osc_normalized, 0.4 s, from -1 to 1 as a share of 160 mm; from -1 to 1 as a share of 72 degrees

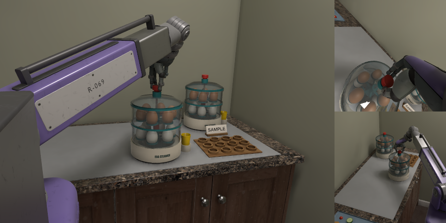R 519 -407 273, 0 0 -100, 98 19 0, 34, tips 15 22 122, 24 71 123, 6 71 123, -8 31 78, -18 32 70. Base. Camera -388 -168 440, 92 -29 -27, -29 -96 3

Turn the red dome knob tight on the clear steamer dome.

[-0.002, -0.009, -0.006, 0.002, 0.001, -0.307, 0.74, 0.014, 0.130, -0.052, -0.006, -0.060, -0.016, -0.007, -0.057, -0.023, 0.000, -0.005, -0.023, 0.007, -0.005, -0.025, 0.000, 0.000, 0.000]
